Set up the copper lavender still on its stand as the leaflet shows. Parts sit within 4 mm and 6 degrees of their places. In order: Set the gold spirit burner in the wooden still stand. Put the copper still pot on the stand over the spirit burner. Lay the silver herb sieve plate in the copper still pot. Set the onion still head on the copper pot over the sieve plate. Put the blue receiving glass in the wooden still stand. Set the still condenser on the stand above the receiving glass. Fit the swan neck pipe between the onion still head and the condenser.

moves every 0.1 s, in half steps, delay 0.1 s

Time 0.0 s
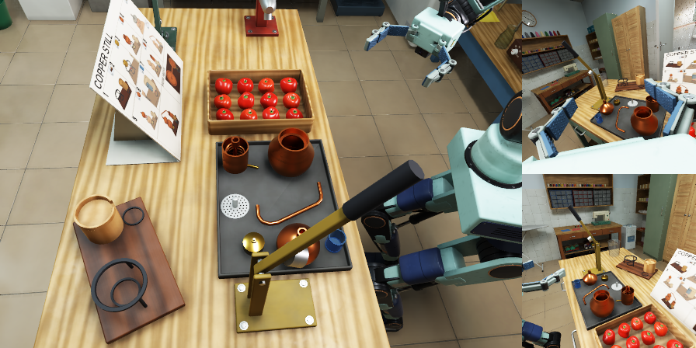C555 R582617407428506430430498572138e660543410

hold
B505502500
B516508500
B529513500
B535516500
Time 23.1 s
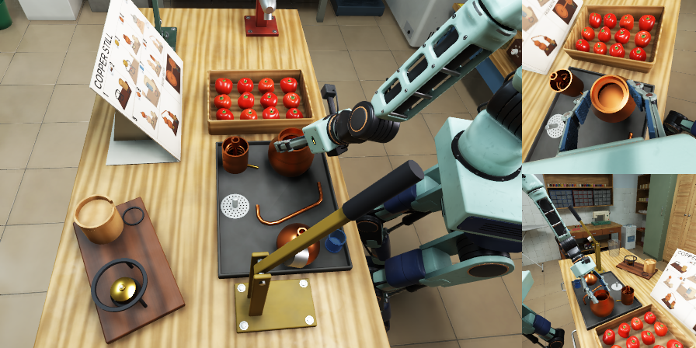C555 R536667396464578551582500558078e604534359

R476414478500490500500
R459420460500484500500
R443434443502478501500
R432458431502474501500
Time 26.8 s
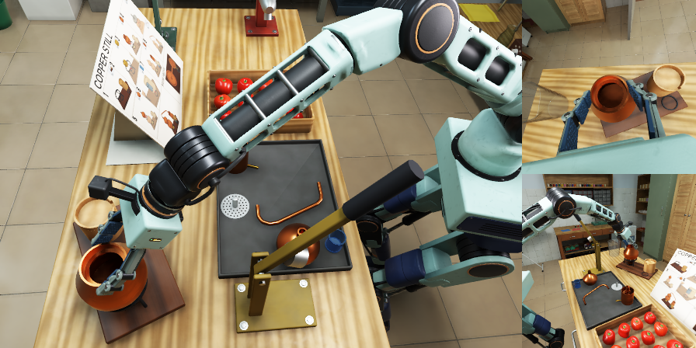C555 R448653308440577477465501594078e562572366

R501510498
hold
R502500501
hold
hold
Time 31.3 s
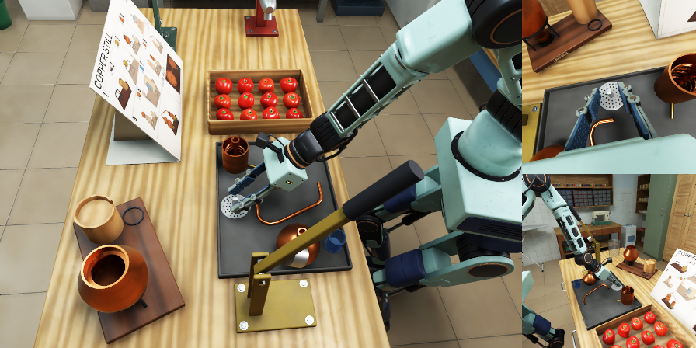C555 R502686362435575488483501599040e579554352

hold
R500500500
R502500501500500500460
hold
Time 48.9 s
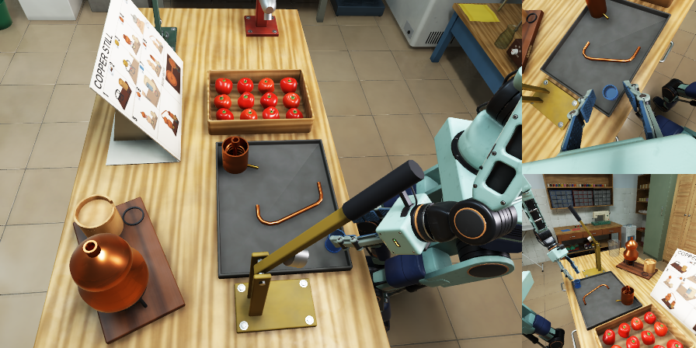C555 R563672337458584534564501577064e606535352

hold
R498500499500500500500
hold
hold
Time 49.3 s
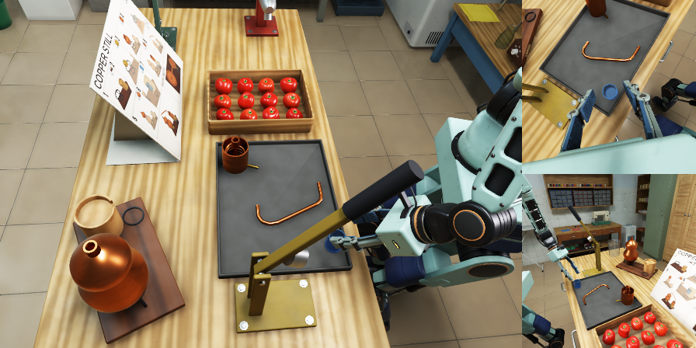C555 R563672336458584535564500577064e606536352

hold
R498518499
R496534500
R494542501
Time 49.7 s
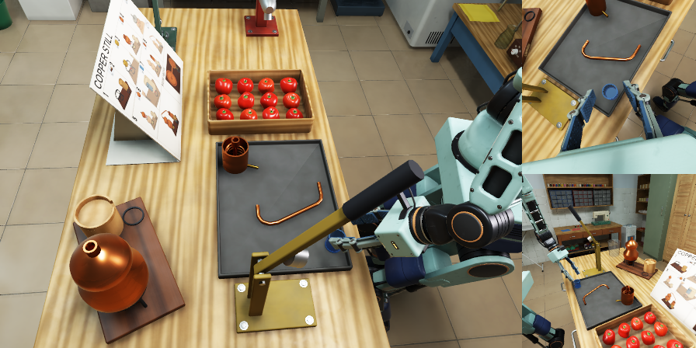C555 R562675336458584534564500577064e603538349

R493538503
R494530506
R494524506
hold
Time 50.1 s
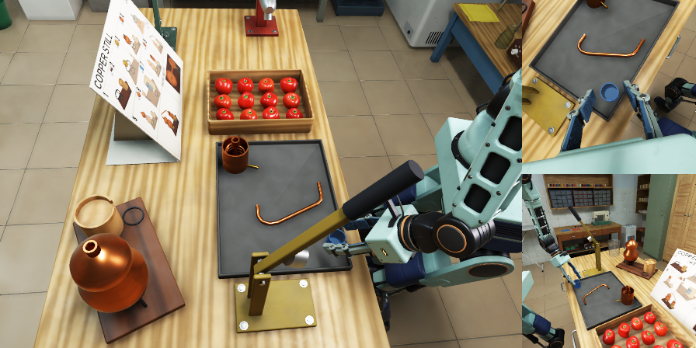C555 R561683338458584535564500577064e597542345

hold
hold
R500500500500500500465
hold
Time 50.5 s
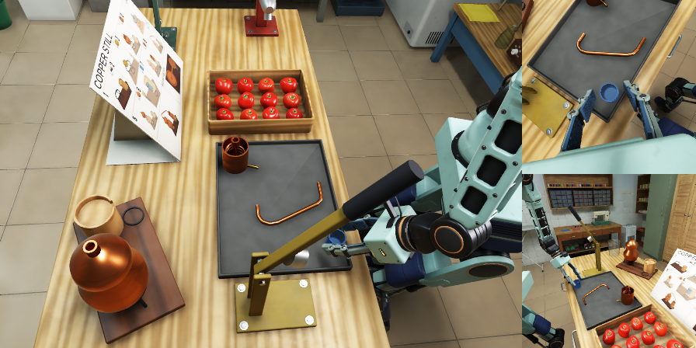C555 R561683337458584534564500577063e597542345

hold
hold
hold
hold
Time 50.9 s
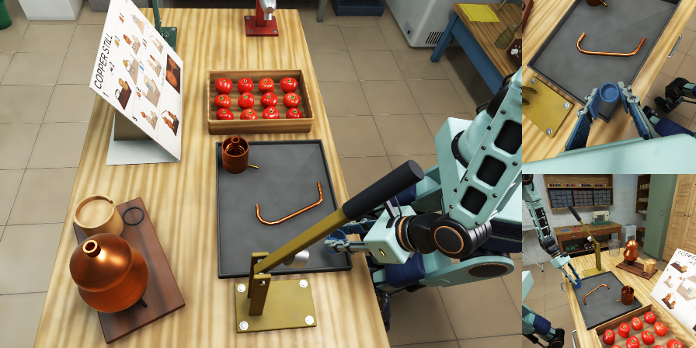C555 R561683337458584534564500577039e597543345

hold
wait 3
R494480501
R485462502500498500500
R456460506500490500500
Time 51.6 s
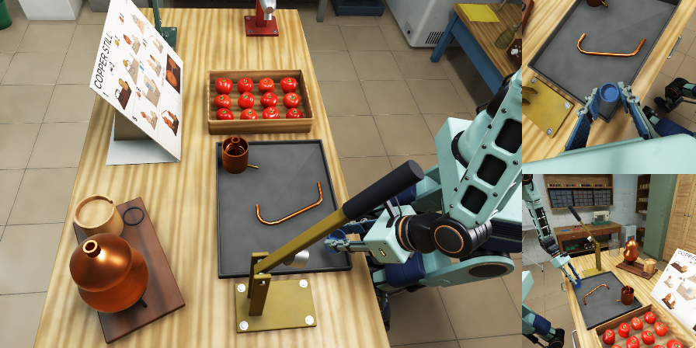C555 R560681337458584535564500577038e598541346

R424468509500482500500
R404478513500478500500
R399486515499476502500
R397490513499476502500
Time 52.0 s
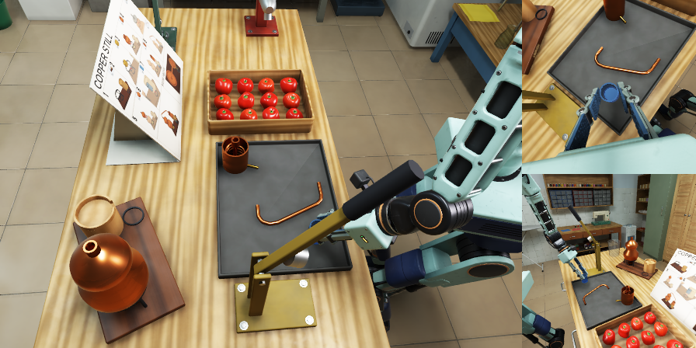C555 R546674339455584529555500584038e599538354

R398490512499476502500
R398490512501476503500
R395490512501474503500
R397490513499474502500
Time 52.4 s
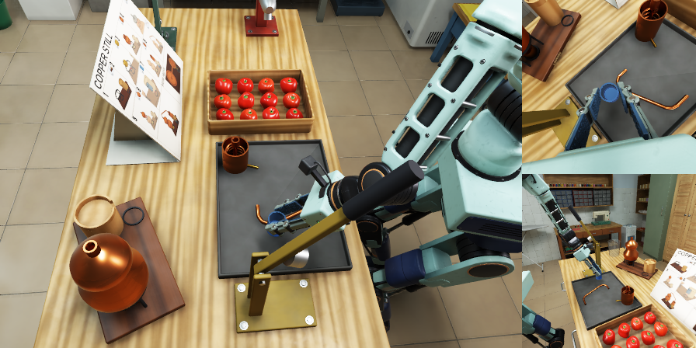C555 R523672342450584521539500592038e594540360

R397490513499474502500
R395490512500474500500
R395490512500476500500
R398492512499476502500
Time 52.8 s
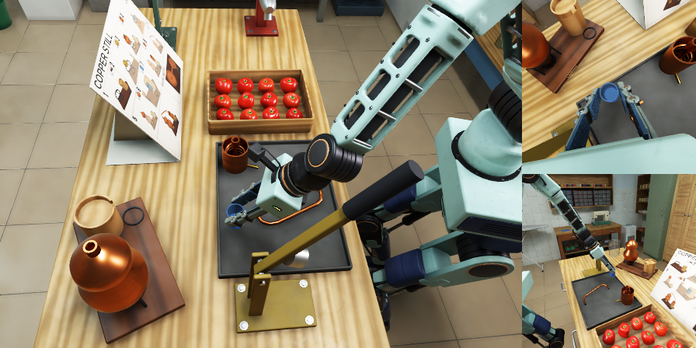C555 R497670346447584510518500598038e584546368

R398492512499474502500
R397492511499474502500
R398492509499476502500
R395490510499476502500
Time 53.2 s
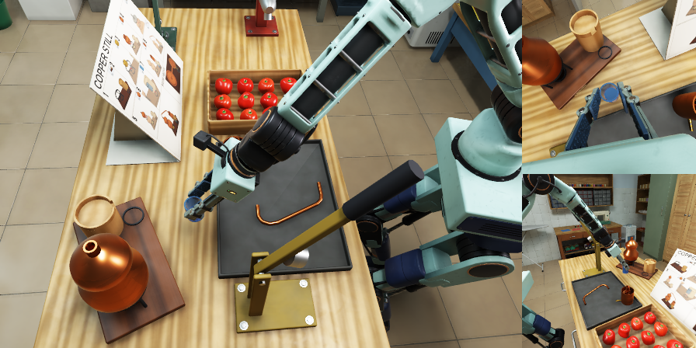C555 R478668348446584501501500600038e575553378

R397492511499474502500
R401498511499476502500
R407506510497478501500
R427524507496482502500
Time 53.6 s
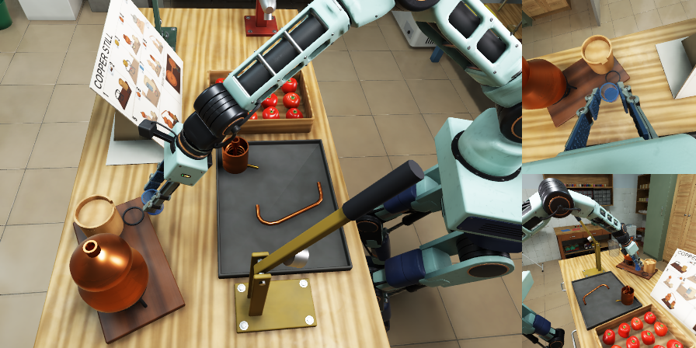C555 R452666351447584490481500598038e561576394

R453540504498490503500
R477542500501494503500
R490538496
R497522498
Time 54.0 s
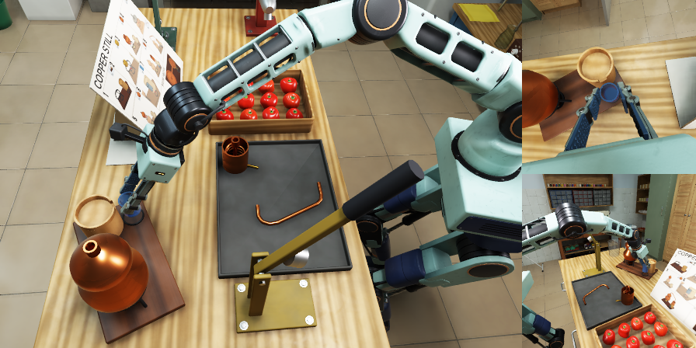C555 R443674352448584485473500596038e556587394

hold
hold
hold
hold
R501508498
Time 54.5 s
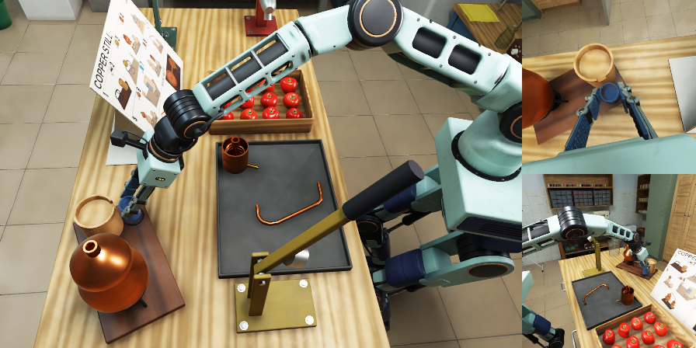C555 R443676352447584485474500596038e556588394

R501514498
R501516498
R501514498
R500510500
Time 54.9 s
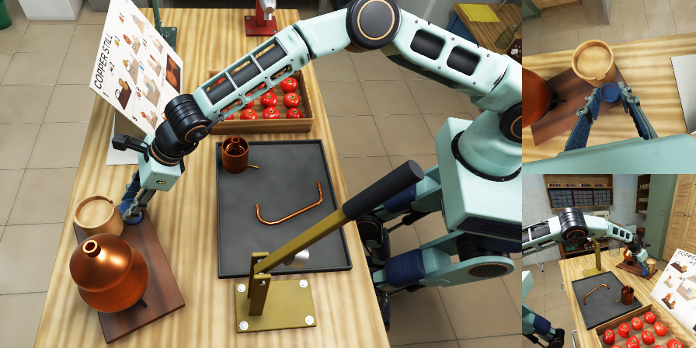C555 R443679352447584485474500596038e556589394

hold
R500504500500500500500
hold
hold
R500504500501500498514
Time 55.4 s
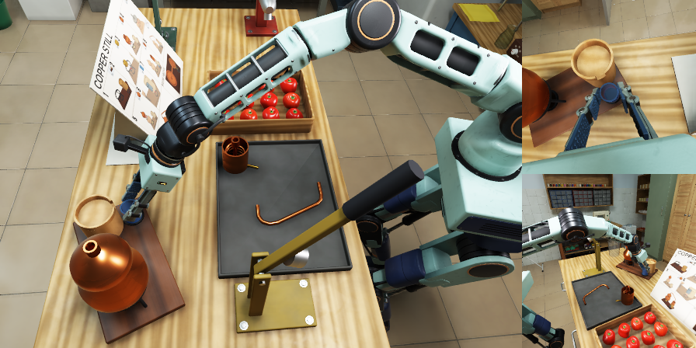C555 R443679352447583485474500596038e556589394

hold
R500502500500500500500
hold
R500500500
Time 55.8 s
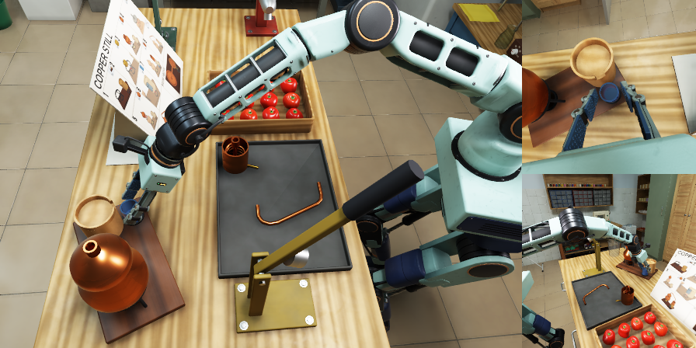C555 R443680352447584485474500596053e556589394

hold
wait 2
R506482501
R517460506500502500539
R533440516501508503500
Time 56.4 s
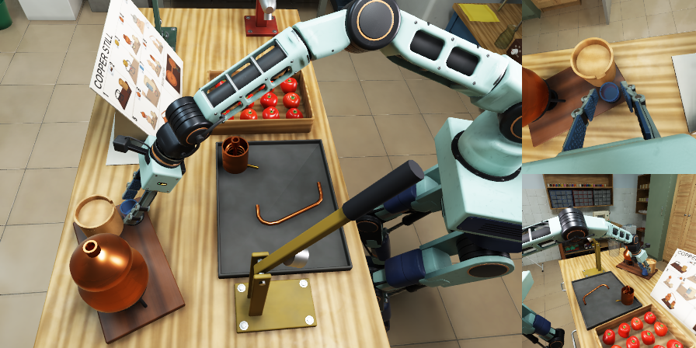C555 R443679352447584485474500596053e556588394

R548438525501512503500
R564450538501518503500
R576466548501526503500
R583478552501530506500
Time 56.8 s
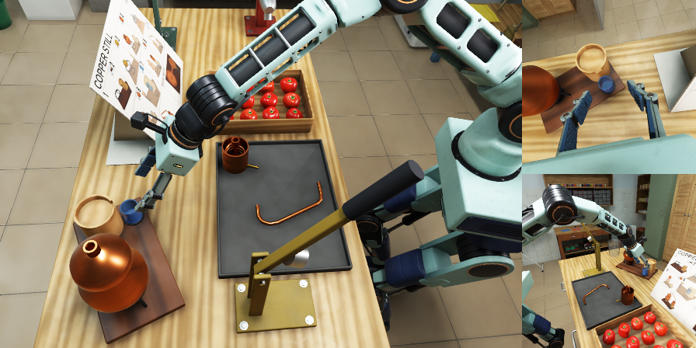C555 R456665358443582492485499599092e568564395

R586486551501532506500
R588492552501532506500e560424419
R584492555501532506500e556440417
R585490553501534506500e555452431
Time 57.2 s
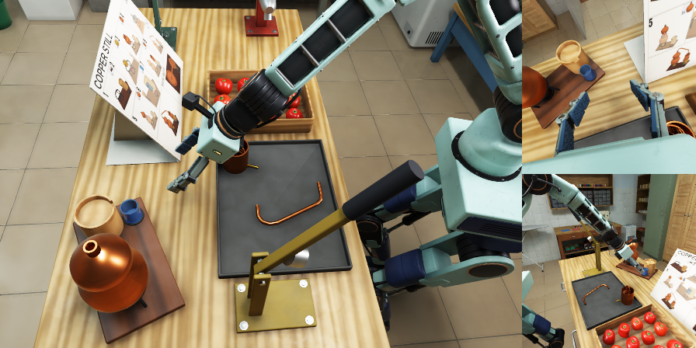C555 R472663368439579504505499600092e579549383

R585490553502534504500e550462458
R585494553502534504500
R585496553501534506500
R581496551501532506500
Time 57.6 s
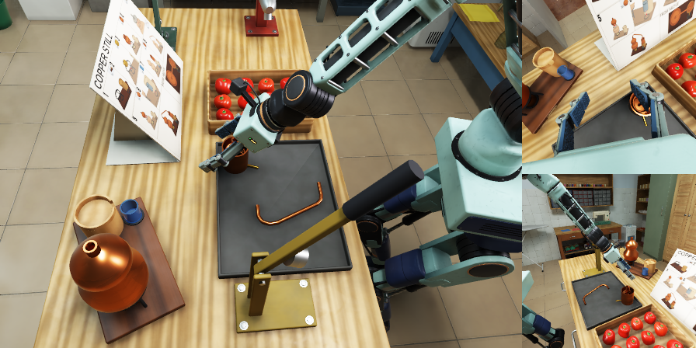C555 R494660382439576521533500594092e593538373

R570498546502526504500
R544512535503518502500
R519522522502512501500
R502518508
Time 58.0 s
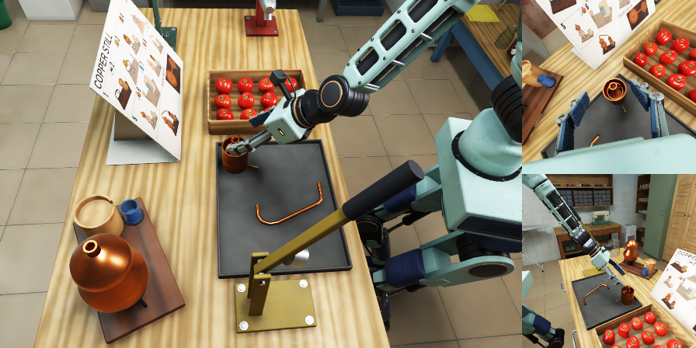C555 R507661390441574532549501587092e596537374

hold
hold
hold
R500502500
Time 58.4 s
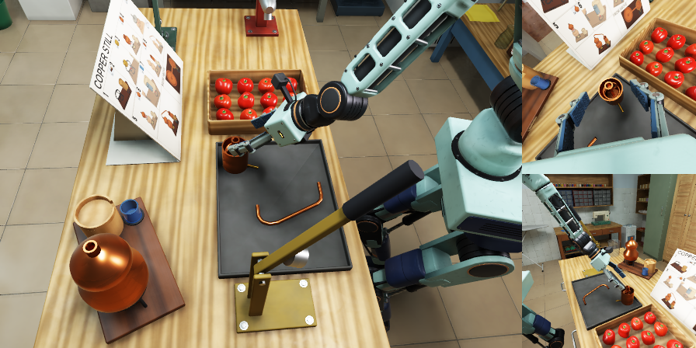C555 R507663391442574533550501587092e595537374

hold
hold
hold
R496516502
R490536505
